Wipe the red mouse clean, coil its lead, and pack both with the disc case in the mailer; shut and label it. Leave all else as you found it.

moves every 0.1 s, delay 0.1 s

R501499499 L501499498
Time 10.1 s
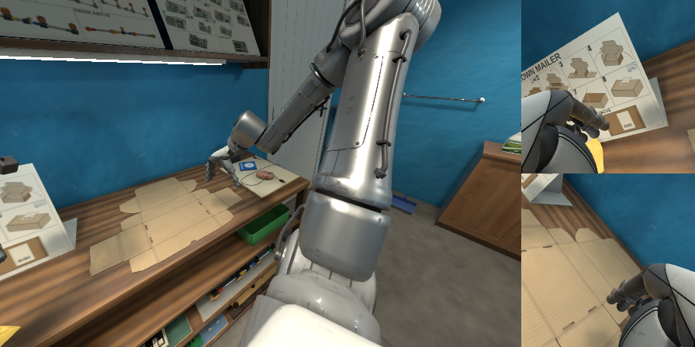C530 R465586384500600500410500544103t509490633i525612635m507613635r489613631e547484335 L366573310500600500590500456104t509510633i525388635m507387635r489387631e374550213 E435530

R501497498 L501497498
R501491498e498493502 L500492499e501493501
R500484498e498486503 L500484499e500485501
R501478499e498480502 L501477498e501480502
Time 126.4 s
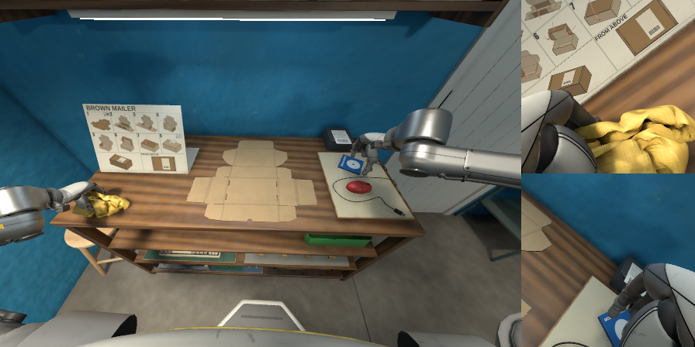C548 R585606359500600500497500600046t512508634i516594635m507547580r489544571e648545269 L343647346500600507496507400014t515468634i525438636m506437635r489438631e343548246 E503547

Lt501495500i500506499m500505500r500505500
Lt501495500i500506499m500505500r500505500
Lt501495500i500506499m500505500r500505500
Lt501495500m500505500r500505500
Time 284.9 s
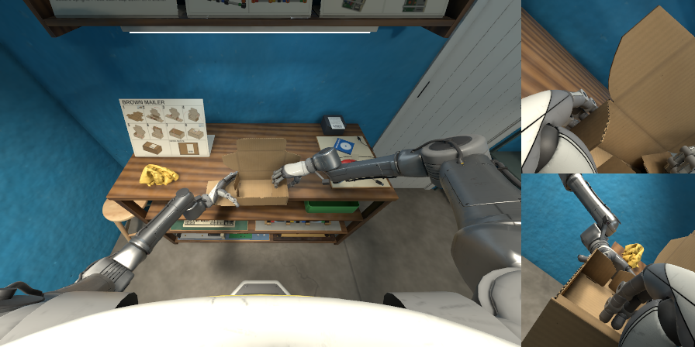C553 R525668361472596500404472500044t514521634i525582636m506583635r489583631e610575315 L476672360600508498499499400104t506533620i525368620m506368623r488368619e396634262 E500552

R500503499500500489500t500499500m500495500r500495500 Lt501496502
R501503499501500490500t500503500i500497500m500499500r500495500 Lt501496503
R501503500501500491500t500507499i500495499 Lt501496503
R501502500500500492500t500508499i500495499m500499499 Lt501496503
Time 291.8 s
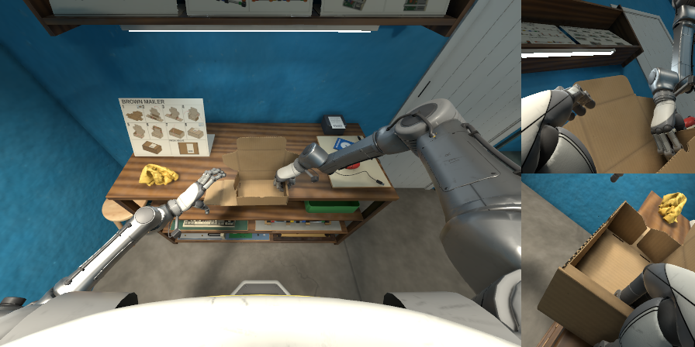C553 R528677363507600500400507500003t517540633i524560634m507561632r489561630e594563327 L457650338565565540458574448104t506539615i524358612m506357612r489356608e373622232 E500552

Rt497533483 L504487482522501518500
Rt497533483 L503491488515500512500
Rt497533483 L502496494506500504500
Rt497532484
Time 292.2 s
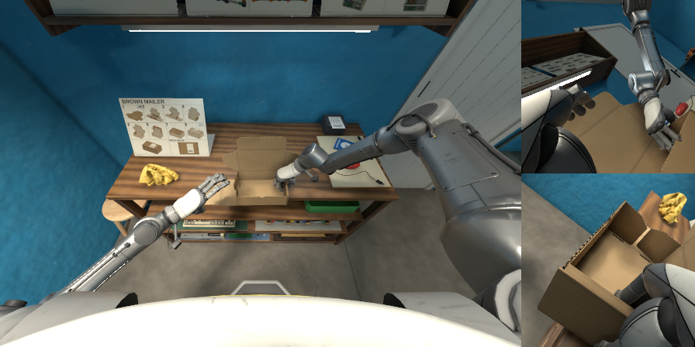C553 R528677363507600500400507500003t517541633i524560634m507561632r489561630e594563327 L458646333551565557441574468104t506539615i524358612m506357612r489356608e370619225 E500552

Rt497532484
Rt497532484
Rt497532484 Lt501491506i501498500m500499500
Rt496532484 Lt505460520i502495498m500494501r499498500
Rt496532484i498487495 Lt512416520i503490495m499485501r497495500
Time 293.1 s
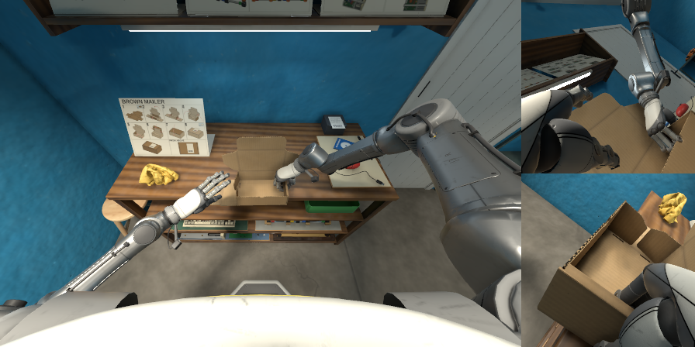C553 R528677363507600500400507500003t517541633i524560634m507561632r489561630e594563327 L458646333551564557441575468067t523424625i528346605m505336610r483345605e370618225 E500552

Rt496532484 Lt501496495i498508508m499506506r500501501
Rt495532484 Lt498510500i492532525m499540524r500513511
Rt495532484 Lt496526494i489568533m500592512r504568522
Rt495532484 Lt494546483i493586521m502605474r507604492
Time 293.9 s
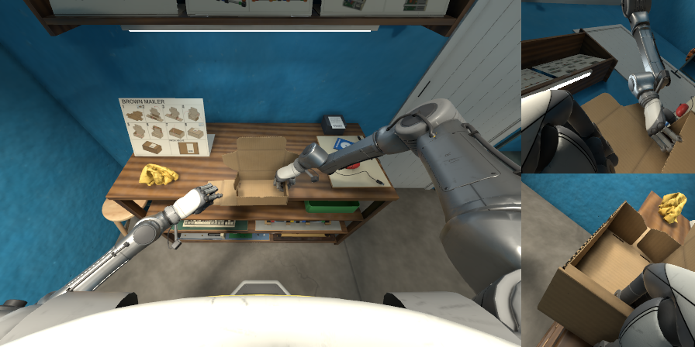C553 R528677363507600500400507500003t517541633i524560634m506560632r489561630e594563327 L458646333551564557441575468000t523447589i518441637m506452588r489456582e370618225 E500552

Rt494532484 Lt500502499i500502499m500500494r500500495
Rt494532484 Lt500502499i500504499m500500496e495495506
Rt494532484 Lt500501499e487487514
Rt494532484 Le483483518
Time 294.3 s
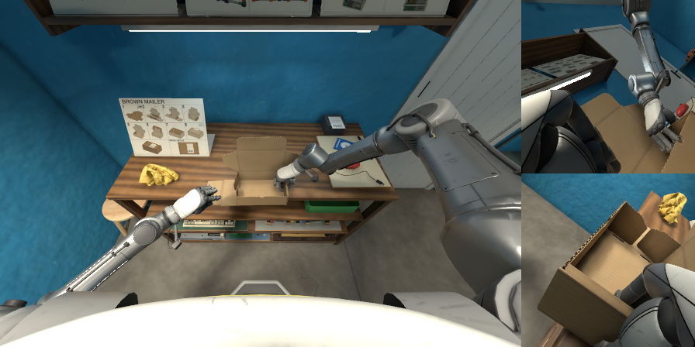C553 R528677363507600500400507500003t517541633i524560634m506560632r489561630e594563327 L458646333551564557441575468000t523451587i519448635m507453581r489457572e369617226 E500552

Rt494532484i498488495 Le487487514
Rt494532484m500489493
Rt494532484
Rt494532484
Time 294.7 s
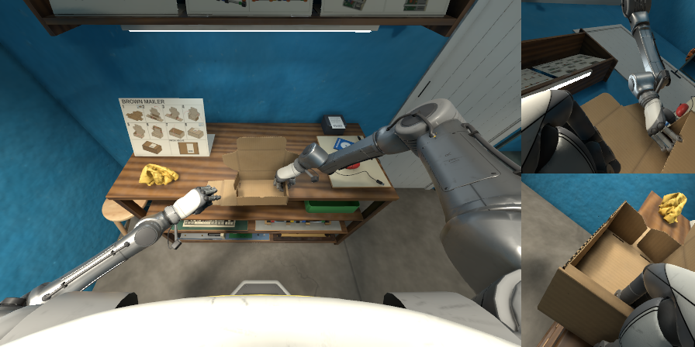C553 R528677363507600500400507500003t517540633i524560634m507560632r489561630e594563327 L458646333551564557441575468000t523452587i518448635m507453581r489457571e364612231 E500552

Rt494532484m498490494r500498499
Rt494532484
Rt494532484 Le498497505
Rt494532484 Le496495507
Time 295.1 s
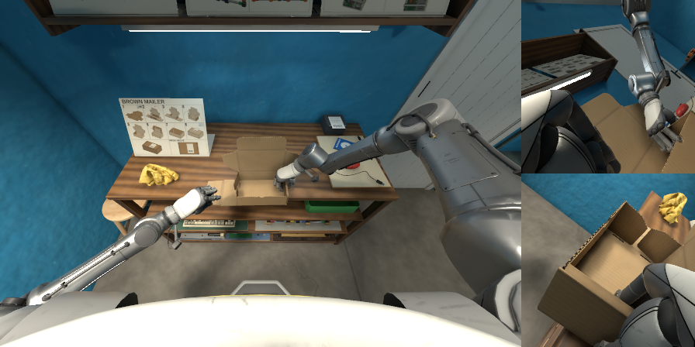C553 R528677363507600499400507500003t517540633i524560634m507560631r489561629e594563327 L458646333551564557441575468000t523452587i518448635m507453581r489457571e364612231 E500552

Rt494532484m499489494
Rt494532484
Rt493532484
Rt493532484i499488496m500489493 Le505506499
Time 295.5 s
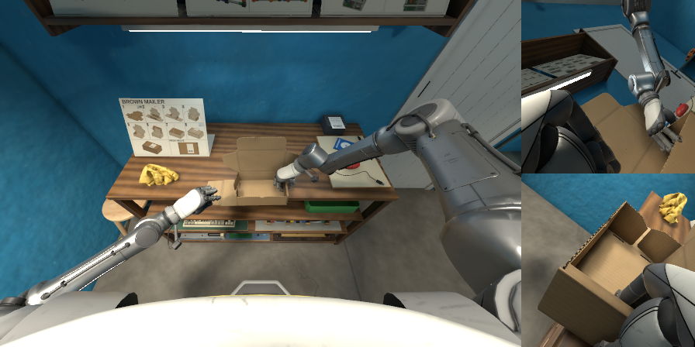C553 R528677363507600499400507500003t517540633i524560634m505560631r489561629e594563327 L458646333551564557441575468000t523452587i518448635m507453581r489457571e363611232 E500552

Rt493532484
Rt493532484 Le507508498
Rt493532484i498489496 Le508508498
Rt493532484 Le509509498
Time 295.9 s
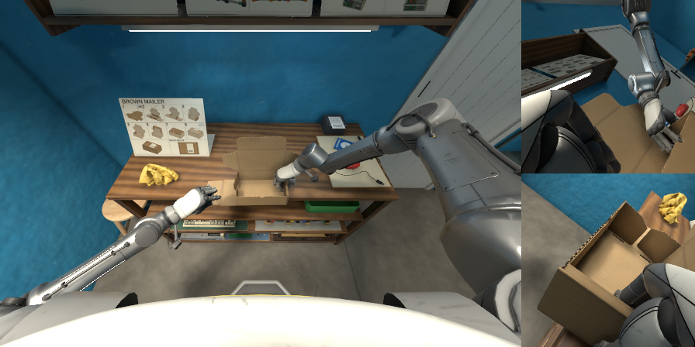C553 R528677363507600500400507500003t517540633i525559634m505560631r489561629e594563327 L458646333551564557441575468000t523452587i518448635m507453581r489457571e364612231 E500552

Rt493532484 Le511511497
Rt493532484 Le514515495
Rt493532484 Le517518493
Rt493532484 Le521522490
Rt493532484 Le525526488
Rt493532484 Le530530485
Rt493532484 Le535535482
Rt493532484 Le539538480
Rt493532484 L512500501501498501500e554549478
Rt493532484 L535502505502493503500e570562481
Rt493533483 L552504507502488504500e561548504
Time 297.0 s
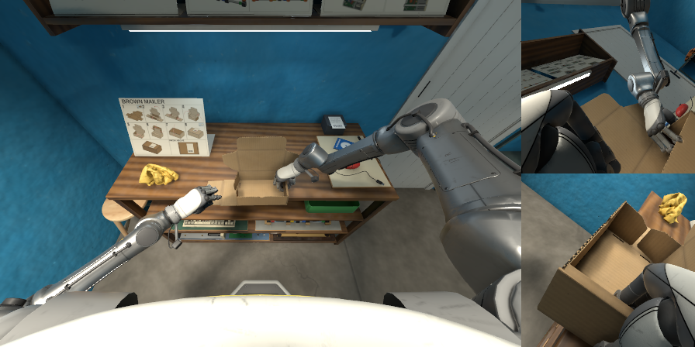C553 R528677363507600499400507500003t517540633i525559634m505560631r489561629e595563327 L461646334551564557441575469000t523452587i518448635m507453580r489457571e372619226 E500552

Rt493533484 L571499509505487504500e558540520
Rt493533484 L593498505507487504500e576548521
Rt493533484m501490494 L620500498508488505500
Rt493533483 L635502497509487506500
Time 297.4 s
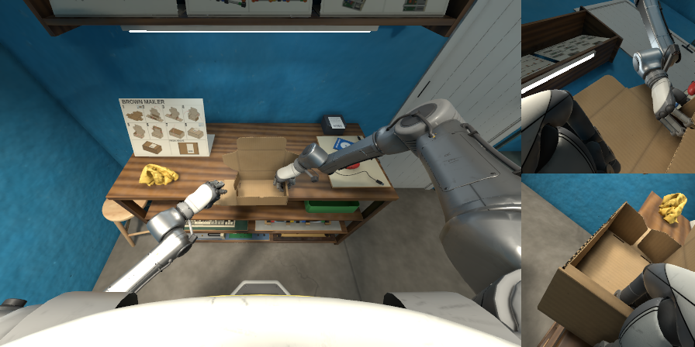C553 R528677363507600499400507500003t517540633i525559634m505560631r489561629e594563327 L465648341538567564443571459000t523452587i518448635m507453581r489457571e385631226 E500552

Rt493533484 L630499501510485506500e627545509
Rt493533483m499491495 L609497506509485505500e624528500
Rt493533483 L575500508505488504500e595509499
Rt493532484 L549508509503492503500i500501500e556501511
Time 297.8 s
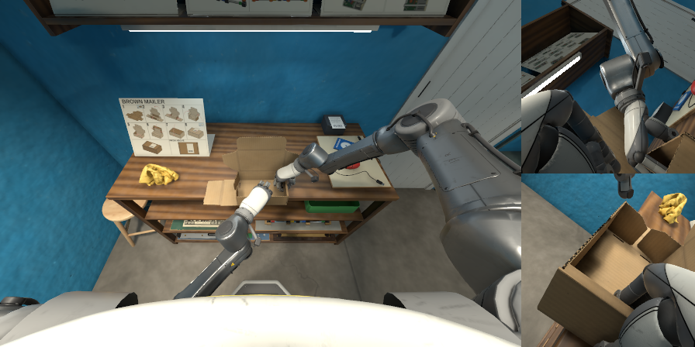C553 R527677363506600499400506500003t517540633i525560634m507560631r489561629e593563327 L508649343519563576446571455000t523452587i518448635m507453581r489457571e429647229 E500552

Rt493532484 L535516510e518500529
Rt493532484 L521522510e494501536
Rt493532484 L510521507e490501527
Rt493533484 L503516503e492500516
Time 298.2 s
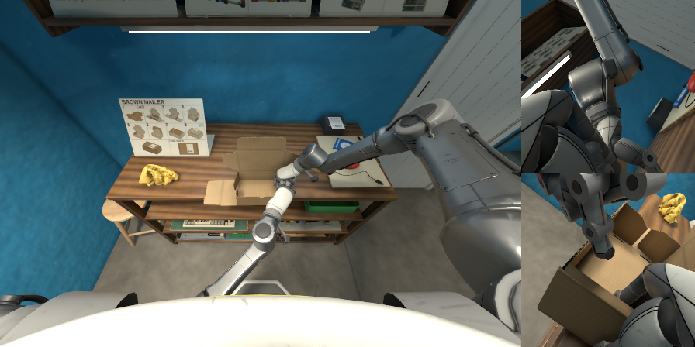C553 R527677363507600499400507500003t517540633i525559634m507560631r489561629e594563327 L525655347511561579448571452000t523452587i519450634m507453581r489457571e443648237 E500552

Rt493533484 L500513500
Rt493532484 L499509499
Rt493532484 L498507500
Rt493533484 L498506501
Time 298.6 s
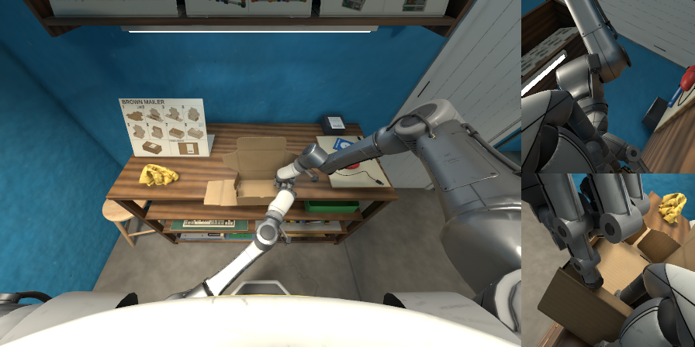C553 R528677363507600500400507500003t517540633i525560634m507560631r489561629e594563328 L527660348512561579448571453000t523452587i518446635m507453581r489457571e440647242 E500552

Rt493533484
Rt493533484 Li501505499
Rt491526488i499493498m499492496r500499500
Rt492519492i499497499m499495498 Li501507498
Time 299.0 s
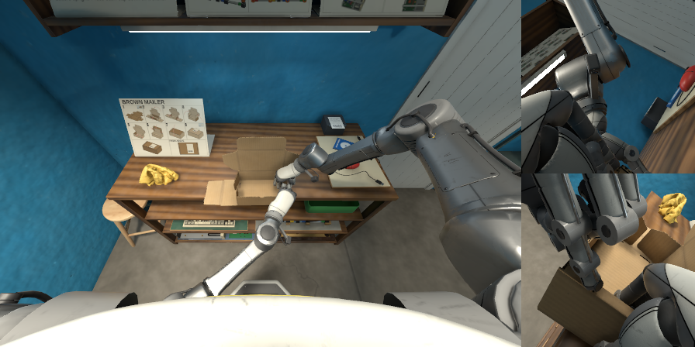C553 R528677363507600500400507500003t517540633i525560634m507560631r489561629e594563328 L527660348512561579448571453000t523452587i518444636m507453581r489457571e440647242 E500552

Rt493513495i500499500m500498500r500501500 Li501505498
Rt494510497m500500501 Li501506498
Rt495508498i500500501m500501501r500501500
Rt496506498i500501500m500502501r500503501 Li501508498
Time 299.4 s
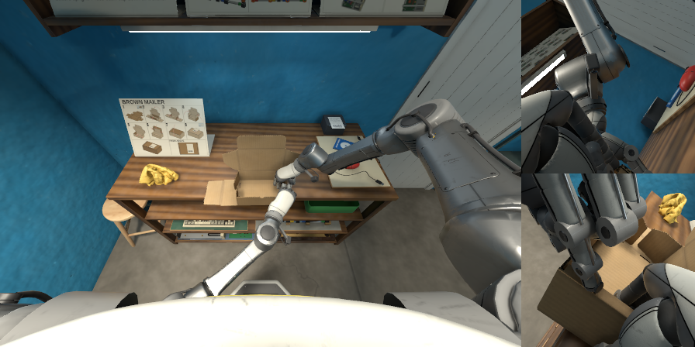C553 R528677363507600500400507500005t517539633i525560634m506561632r489562629e594563328 L527660348512561579448571453000t523452587i518443636m507453581r489457571e440647242 E500552

Rt496506498i500502500 Li501509497
Rt497505498i500501500m500502502 Li501508497
Rt497505499r500502501 Li502510496
Rt497505499 Li502511496
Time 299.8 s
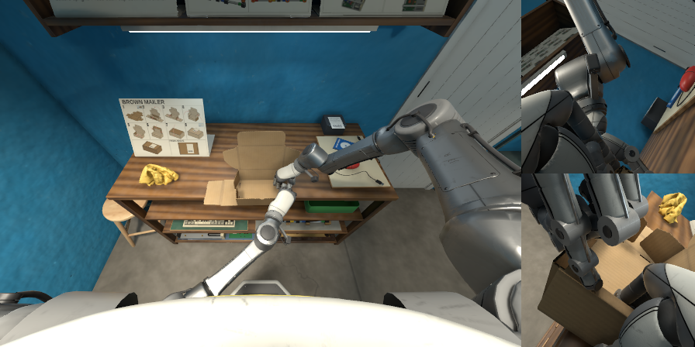C553 R528677363507600500400507500007t517539633i524561634m506563634r489565630e594563328 L527660348512561579448571453000t523452587i518446635m507453580r489457571e440647242 E500552

Rt497504499i500501501
Rt497505498
Rt498516494i500496499m500498499r500498499 L493498499
Rt500529487i498488495m500494497r500496499 L487487498e492501496
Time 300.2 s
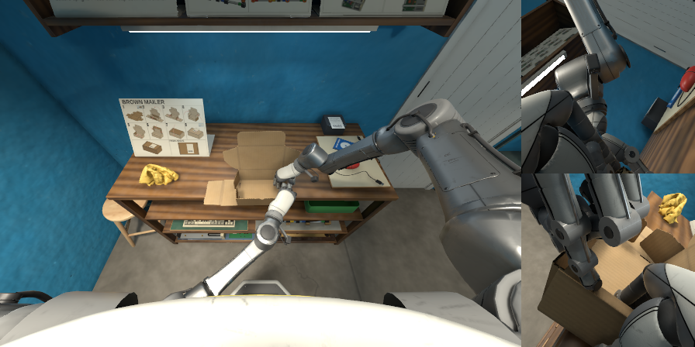C553 R527677363507600500400507500006t517539634i524560634m506563634r489566631e594563328 L527660348512561579448571453000t523452587i518447635m507453580r489457571e440647242 E500552

Rt502536482i497483493m500491496r500495498 L473483495e470500503
Rt501532484i498485493m500494497r500497499 L459484490i500502499e447496510
R498501499501500500500t500514495i500493498m500498499r500501500 L450487487i500499501e441492504
R499500499501500502500t500499500i501500500m500501500r500502501 L447488488i500498501e448491492
